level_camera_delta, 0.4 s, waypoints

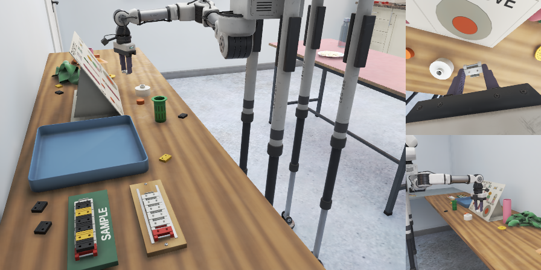R -346 407 1489, 0 100 1, -69 -1 72, 39. Base. Camera 501, 0 44 90, 100 0 0

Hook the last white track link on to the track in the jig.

R538499353499477500490
